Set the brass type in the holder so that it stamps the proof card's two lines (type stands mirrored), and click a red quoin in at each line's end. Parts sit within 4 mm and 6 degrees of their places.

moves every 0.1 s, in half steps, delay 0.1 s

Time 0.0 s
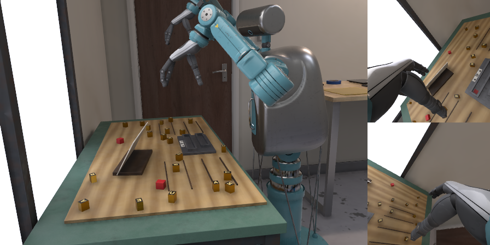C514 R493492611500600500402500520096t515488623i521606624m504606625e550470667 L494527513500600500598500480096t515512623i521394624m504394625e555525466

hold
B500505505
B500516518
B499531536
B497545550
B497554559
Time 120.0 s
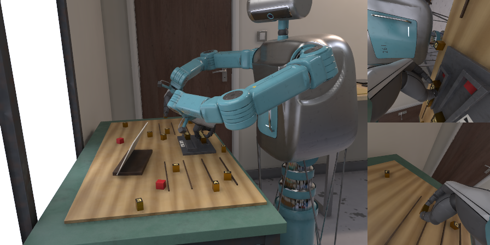C514 R473578625477597489471504595009t515530624i515561625m506545563e530516665 L513583551490579561401500483014t515473625i516433625m507455563e531539461

R540500389493430496500 L521466482481460494500i500493500m499500506
R540500389494430494500 L527478475476446490500m499500506
R538500388496430494500 L530488472473440485500m500500505
R538500390496432494500e476496476 L530496472473436481500m500501504e516456459
R538500390496432494500e473492468 L528498471475436479500e514456464
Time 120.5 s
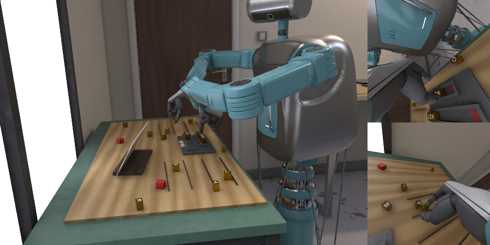C514 R484577598491597476423509563009t515530624i515561625m506545563e528516662 L518577546476589539415500448027t515482625i516425625m506456572e534531452

R538500388497430495500e468494462 L529498469478436476500m500500501e516462470
R535500393497434495500e467496458 L529498469481436473500e518470472
R532502403497442495500e468498456 L527500469484436472500e519474473
R524508426499454496500 L524506470486440470500e519484473
R516510451499470496500 L519514473490446472500e521494475
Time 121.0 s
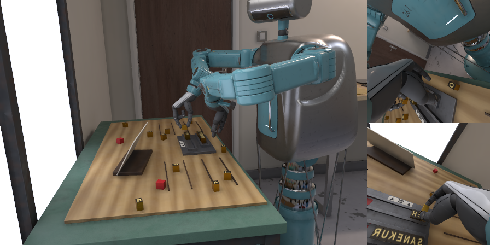C514 R495578567513596475401514503009t515530624i515561625m506545563e518514649 L527578535486599506464500407027t515482625i516425625m506456574e539521442

R509510473499484497500 L515516480494458479500
R504506489498492499500 L511514487498472487500
R501502496 L506510494501484492500
L504506495499492496500
L501504496499496497500
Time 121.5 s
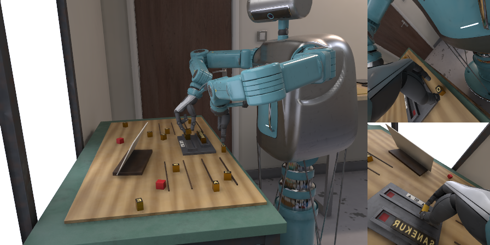C514 R497580562517596477402515492009t515530624i515561625m506545563e517515647 L530581531499600501492500400027t515482625i516425625m506456574e543522438

R500500500
hold
hold
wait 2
R499500502488500498500 L499512502t500494500i499505500
R501502504478500497500t502512497m500500499 L499524502
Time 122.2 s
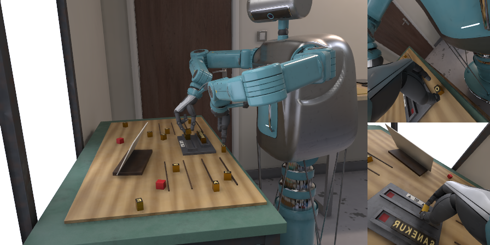C514 R497580562517596476402515492009t515530624i515561625m506545563e518516649 L530581531500600500493500400027t515482625i515425625m506456574e543522438

R501508504484500499500 L499530504t500494500i500505500
R500514500494500500500 L499528502t500494500i500506500
R499516497 L500522500t500495500
R500514500 L500514500t500495500i500506500
R497510501 L500508500t500494500i500506500
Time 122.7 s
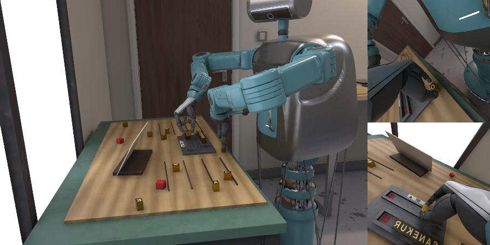C514 R497583562518593467402516490009t516529624i515561625m506545562e520519652 L530588531500600500493500400014t515473625i515433626m506456574e542526439

R494508500 Lt500494500i500506500
R494508500 Lt500498499i500502499
R496506501 Lt500495498i501506498m500500499
R499506502499500508500 Lt501490497i502510497m500500497
R503506503499500516500 L500498500t501487496i502512496
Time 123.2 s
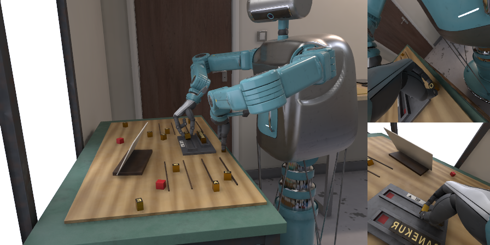C514 R496585562517593467402515490009t516529624i516561625m506545562e520521652 L530589531500600500493500400009t515470625i515437625m506456574e542526439

R505508504498500518500 L500492500m500500497
R505506504498500518500 L500484500m500500497
R505504504498500512500 L500476500m500500497
R503502503498500508500 L500470500m500500497
L500478500
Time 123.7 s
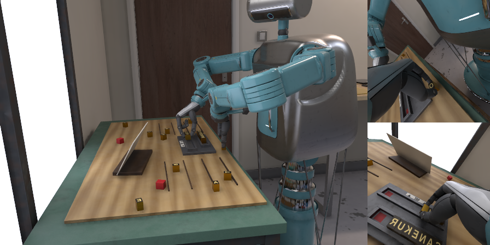C514 R497586563505594465401501490009t516529624i516561625m506545562e522525654 L530586531500600500493500400008t515469624i515437625m507456569e543525439

Lm500500497
hold
Lm500500497
Rt501509498i501492498 L499498502500502500500
Rt500503499i500497499 L496486505500510500500
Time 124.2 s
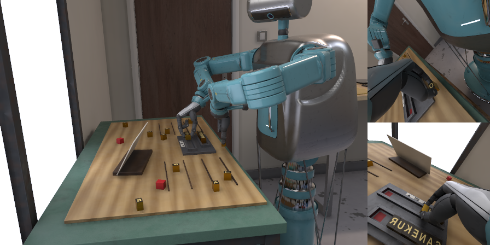C514 R497586563503593465401500490009t516529624i515561625m506545562e522525654 L530583531500600500493500400008t515469624i515437625m507456565e542523439

Rt500499500i500501500 L491474508498520499500m500499498
Rt500498500i500501500 L485474514496534501500
R500496500t500498500i500502500 L479478520495548503500e459486548
R497484503502498501500t500498500i500502500e496480501 L475486525492560504500e452492564
R490470505504492499500t500495500i500507500m500500502 L471492531492568504500e449500578
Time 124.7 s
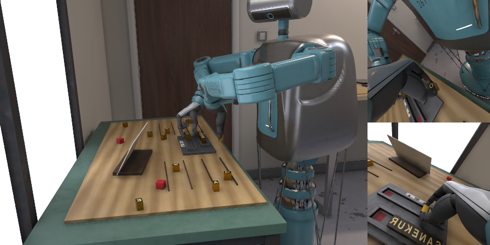C514 R497586563504594465401500490013t516527624i515564625m506545562e522524654 L526578534499600497464497407008t515469624i515437625m507455562e534520449

R472464514512480502500t500490500i500511500 L471498531494572504500e453504586
R453466522518468504500t500493500i500510500m500499507 L469500530496574507500e459502588
R433476533525454506500m500500506 L469502530495574509500e465498589
R420488539530442510500m500500506 L470500528495572509500e471496589
R420502539529442514500t500499500m500499505 L473500525498564508500e480494580
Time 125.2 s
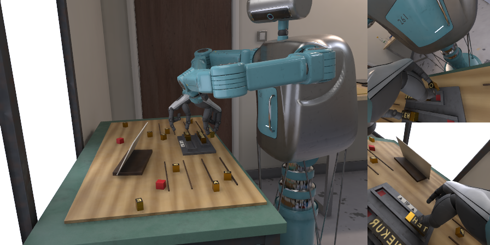C514 R485578569508598482407500462027t515519624i515575625m506544569e522510656 L518577542490599495414489449008t515469624i515437625m507455562e523521472

R432512535522448516500m500499504 L478502522498556506500
R451514526515464513500 L485504514498540506500
R471514518510478509500 L491508510499522504500
R485508508507488504500m500500501 L494508504501510503500
R495506503504494501500 L497506501501506503500
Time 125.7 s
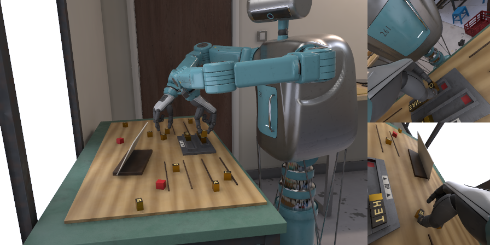C514 R471581577501600498425500434027t515518624i515576625m506543574e521508654 L513578547485599498402485484008t515469624i515437625m507455562e522521483

R497502501 L498502499499504502500
hold
hold
hold
hold
hold
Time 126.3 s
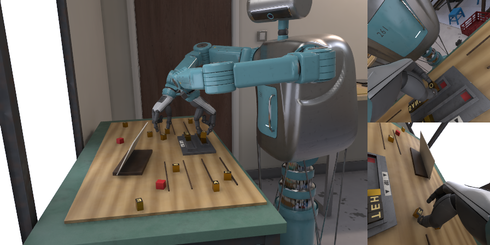C514 R470581577500600500427500432027t515518624i515576625m506543574e521508653 L513579547484599499402484487008t515469624i515437625m507455562e521521483

R500512500t500503500i500497500 L502506501
R500524500t500505500i500495500 L502514501500498500500
R500530500i500495500 L502518501
R500528500t500504500i500495500 L501514503
R500522500t500504500i500495500 L503510503
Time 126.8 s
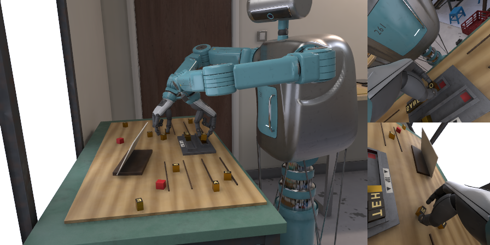C514 R470586577500600500427500432020t515522624i515571625m506543574e520510653 L513582547484599499402484486008t515469624i515437625m507455562e522522483

R500514500i500495500 L506508502
Rt500504500i500495500 L506508500
Rt500504500i500495500 L504506499501500498500
Rt500504500i500495500 L499506502502500492500
Rt499504500i500494500 L495506503502500486500
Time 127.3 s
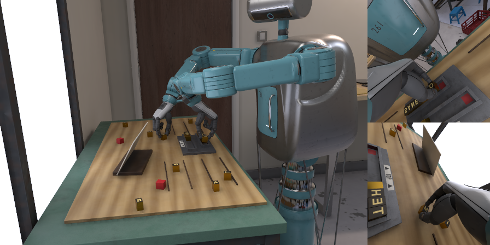C514 R470589577500600500427500432011t516528624i516564626m506543574e520512653 L514584547486599499402486486008t515469624i515438625m507455562e522524483

Rt499500500i500498500 L493508502502500482500
Rt500505499i500495498m500500499 L493508502502500482500
R500494500t501510497i501491496m500500497 L495506503502500486500
R500486500t502513496i502489496 L497506503
R500474500m500500497 L499502502501500498500
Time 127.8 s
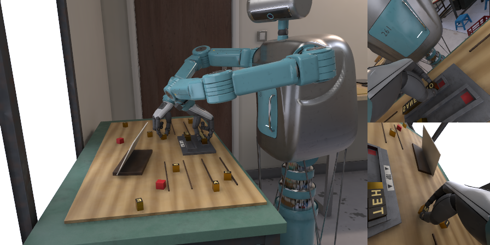C514 R470587577500600500427500432009t515529624i515561625m506544572e520511653 L513586548500600501401500486008t515469624i515437625m507455562e522528488

R500470500t501512497i502489497m500500497
R500478500m500500497 L500500500
Rm500500497
hold
Rt501511497m500500497
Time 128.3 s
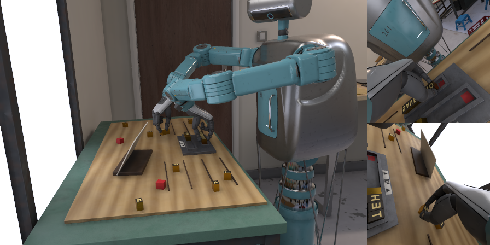C514 R470583577500600500427500432008t516529624i516561625m506544567e521509653 L513586548500600501401500486008t515469624i515437625m507455562e522529488

Lt501491498i501509498
Rm500500497 Lt500497499i500503499
Lt500501500i500499500
Rm500501498 Lt500501500i500499500
Lt500502500i500498500
Lt500502500i500498500
Lt500506500i500495500m500500502
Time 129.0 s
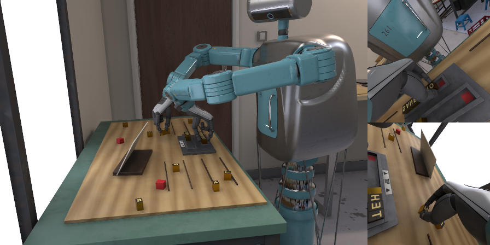C514 R470583577500600500427500432009t516529624i516561625m506545564e521509653 L513586548500600501401500486012t515471624i515435625m507455562e522529488

Lt500510500i500490500m500501506
Lm500502507
Lm500501507
Lm500500506
hold
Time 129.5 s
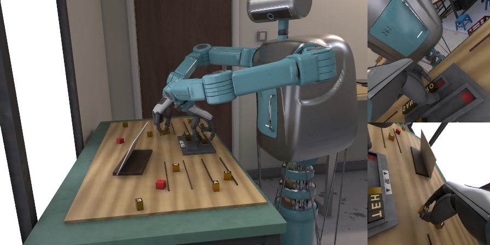C514 R470583577500600500427500432009t516529624i516561625m506545564e521509653 L513586548500600501401500486026t515481624i515425625m507457571e522529488

hold
L500498500
L500494500
L499482496500498500500e499486491
L495472488500494500500e497478482
